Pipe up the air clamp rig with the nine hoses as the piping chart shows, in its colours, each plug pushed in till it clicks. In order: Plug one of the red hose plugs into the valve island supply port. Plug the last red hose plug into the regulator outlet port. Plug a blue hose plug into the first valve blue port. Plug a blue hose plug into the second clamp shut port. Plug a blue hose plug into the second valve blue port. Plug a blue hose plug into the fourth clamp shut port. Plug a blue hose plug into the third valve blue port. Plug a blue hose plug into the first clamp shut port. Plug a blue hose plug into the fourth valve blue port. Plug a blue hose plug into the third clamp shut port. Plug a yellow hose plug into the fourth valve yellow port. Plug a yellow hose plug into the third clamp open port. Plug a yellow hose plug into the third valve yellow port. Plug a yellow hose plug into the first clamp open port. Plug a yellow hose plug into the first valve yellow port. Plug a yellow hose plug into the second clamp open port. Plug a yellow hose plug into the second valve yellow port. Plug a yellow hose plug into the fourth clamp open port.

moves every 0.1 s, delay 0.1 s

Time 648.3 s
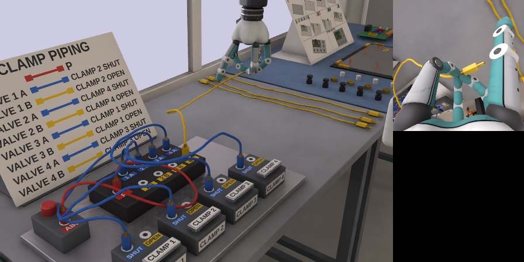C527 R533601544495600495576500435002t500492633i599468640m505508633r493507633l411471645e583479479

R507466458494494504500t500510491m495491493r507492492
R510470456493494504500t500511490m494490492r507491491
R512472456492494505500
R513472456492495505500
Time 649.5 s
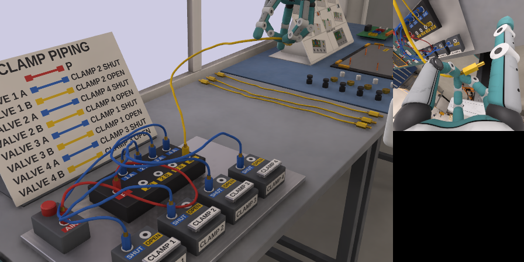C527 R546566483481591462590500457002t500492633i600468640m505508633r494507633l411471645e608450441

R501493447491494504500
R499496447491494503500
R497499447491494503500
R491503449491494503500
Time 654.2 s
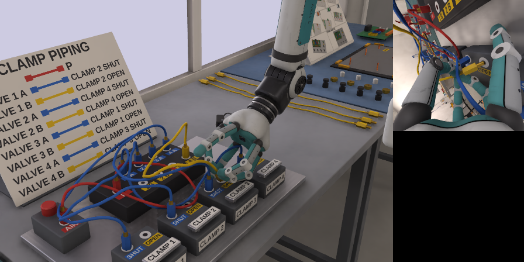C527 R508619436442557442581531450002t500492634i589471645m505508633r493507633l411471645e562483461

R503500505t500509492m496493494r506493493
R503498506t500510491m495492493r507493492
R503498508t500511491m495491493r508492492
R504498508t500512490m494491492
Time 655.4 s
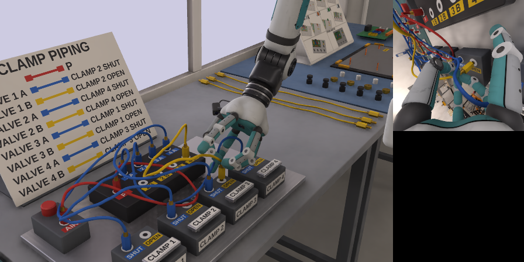C527 R511617443455569443589526462002t500492633i589471645m504509633r493507633l411471645e567478460

hold
hold
R501503501
R502505501
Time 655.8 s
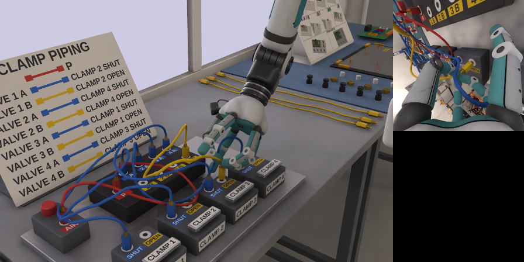C527 R511618443456569443589526462002t500492633i589471645m504509633r493507633l411471645e566478460

R502506500t500511491
R501508500
R501509500
R502508501
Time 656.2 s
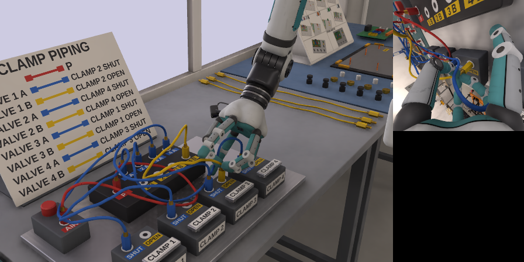C527 R511619443455569443589526462002t500492633i589471645m504509632r493507633l411471645e565479461

hold
hold
R502502500
R502498500l499500500
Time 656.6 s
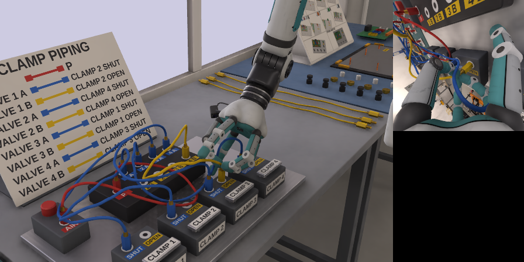C527 R511619443456569443589526462002t500492633i589471645m504508632r493506632l411471645e565479461

R502498500t500507494i506498497m498494495r505496495l494498497
R502498500t500498498i516495491m503500498r500502498l487496492
Rt500491500i517494489m506505500r497507500l479493485
Rt500491500i518494487m506505500r497508500
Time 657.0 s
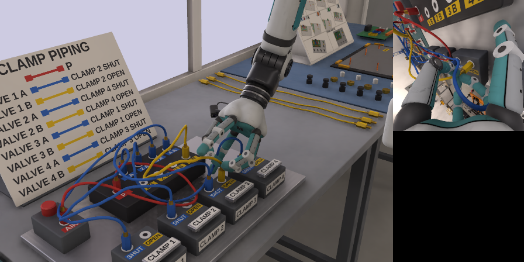C527 R511619443456569443589526462007t500489632i602467638m506510632r492508632l400467639e566479460

Rt500492500i510497491m505504501l487496490
Rt500495500i507498494
Rr499501501
Ri503499497
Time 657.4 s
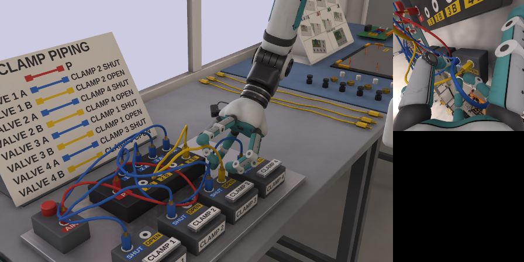C527 R511619443456570443589526462021t500480633i611464631m510514633r490514633l387463629e566479460

hold
Rt500501500r500499500
Rt500502500
hold
R502498501t500502500
R503489502t500502500
R506480504
R510475507
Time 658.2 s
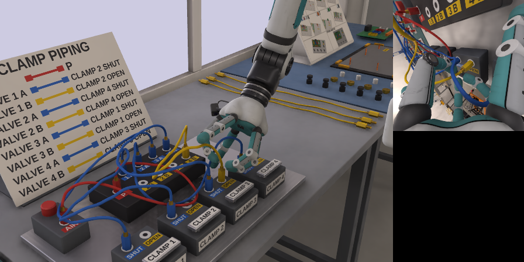C527 R511616443456570443589526462019t500483633i611464631m510514633r490514633l387463629e569475459

R513472510t500499500m501501500r499502500
R516468513t500495500m503504500r497505500
R518464514t500490499m505506500r495507500
R515458511500499499500t500487499m505507500r495508500
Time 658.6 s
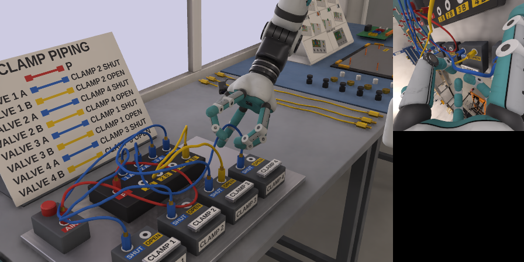C527 R517603448455570444589526462024t500480633i611464631m512516633r488516633l387463629e581465457

R510453508500497497500t500492499
R506454504501490490500t500497500r498503500
R503458503502484484500t500501501
R501460502504482482500
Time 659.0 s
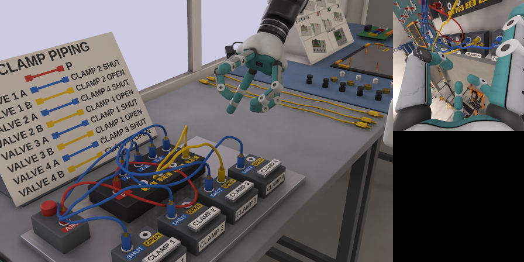C527 R521583451468574441594518472040t500470632i611464631m516522633r484522633l387463629e591457448

R502462503507482483500t500501500
R508468508511479490500
R515476514512475496500
R521490519510472500500
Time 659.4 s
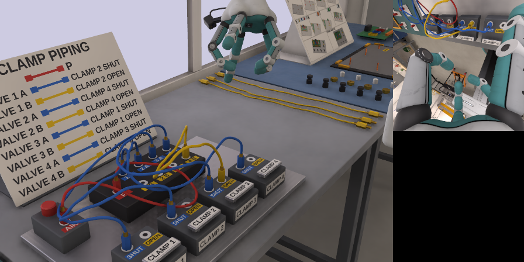C527 R524569454500585448600501502040t500472632i611464631m516522633r484522633l387463629e593454442

R524506522507470501500
R525514524505469501500
R526516525504469501500t500502500i501500498m499499500r501499500
R527516525504469502500t500505500m497496500r503496500
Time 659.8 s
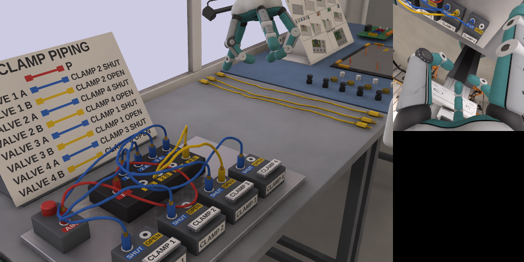C527 R535572465519590462589500546040t500472632i611464631m516522633r484522633l387463629e592455443

R528515525504469503500t500508500m495493500r505493500
R528513525504469503500t500507500i503499497m497496500r503496500
R528512526504469504500t500504500m497496500r503495500
R528512526503469504500t500504500m497497500r503496500
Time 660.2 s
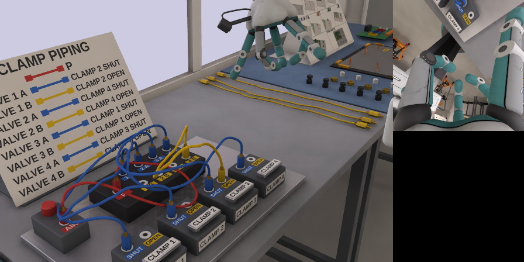C527 R547578477529593479558500581026t500480632i609465633m512517633r488517633l387463629e593455444

R528512525502469504500t500500499m499498499r501498499l501500501
R528512525502469504500t500504497i501499499m497496497r503496497l503501503
R529511526502469505500t500502501i503499497m499499500r501499500l501500500
R528511526501469505500t500503499i502499498m498497499r502497499l501500501
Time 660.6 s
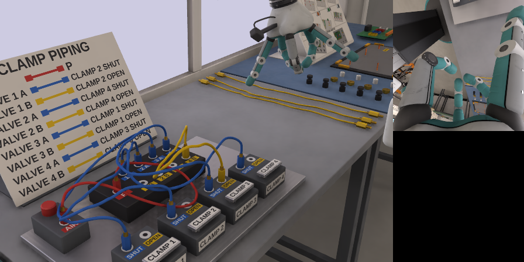C527 R559584489529596495514501599018t500482631i610464632m510514631r490514631l388463630e598453444

R528511525500469505500t500505497i499500501m497495497r503495497l503501502
R528511525500469505500t500499501i503499497m501500501r499501501l496499497
R528511526500470505500t500498502l497499497
R528511526499470504500
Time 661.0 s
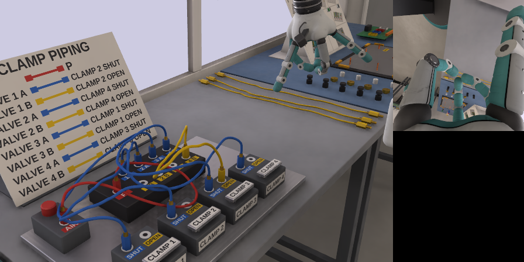C527 R571589501521598507467500594013t500485631i610464632m509511631r491511631l390464631e603452446

R529511525498469504500m501502501l499500499
R528511524498470504500i503499497
R527511524498471503500
R526511524497471502500
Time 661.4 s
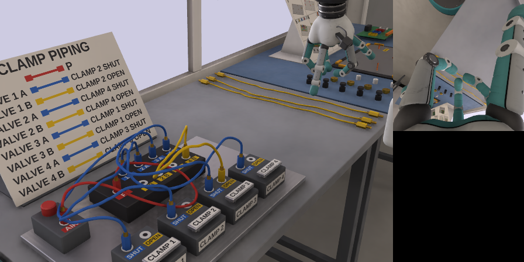C527 R582595512510599511428500569018t500483632i611464631m510514633r490514633l388464629e607453451

R526510524497471502500
R526510523497472502500
R526510522496472501500
R525511522496471501500
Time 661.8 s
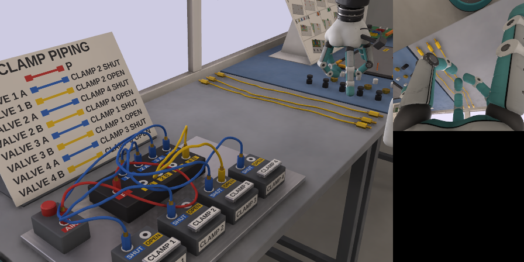C527 R593600523503600508405500533018t500483632i611464631m510514633r490514633l388464629e611457461

R525513523497470501500
R524516521497469500500
R520519517497469499500
R515524513498469499500
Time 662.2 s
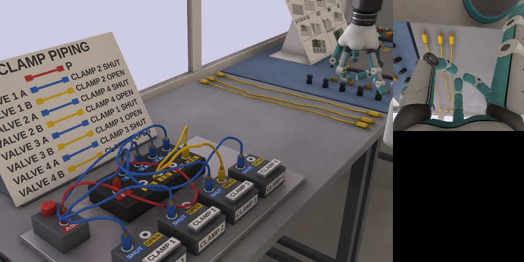C527 R603606533499600502401500487018t500483632i611464631m510514633r490514633l388464629e614463473

R511529508499469499500
R507532504500469499500
R503534501500470500500
R501531499500474500500
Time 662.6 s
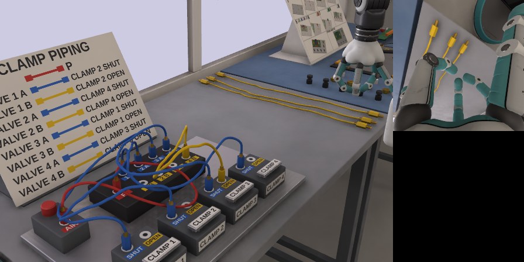C527 R608620536500600500418500442018t500483632i611464631m510514633r490514633l388464629e614472484

R501523499501482500500
R500514499501488500500
R500508498501493500500
R500504498500496500500
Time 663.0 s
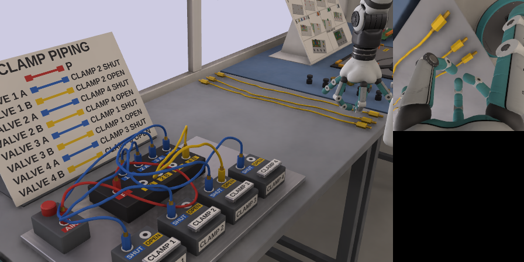C527 R608630537500600500436500423018t500483632i611464631m510514633r490514633l388464629e614477489

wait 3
R501499499
hold
hold
R500499498
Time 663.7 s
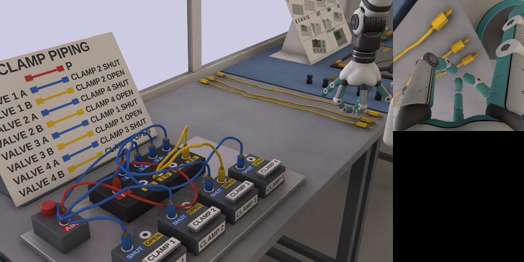C527 R608631536500600500437500422018t500483632i611464631m510514633r490514633l388464629e614478489

hold
hold
hold
R500505498501500500500
R499512497
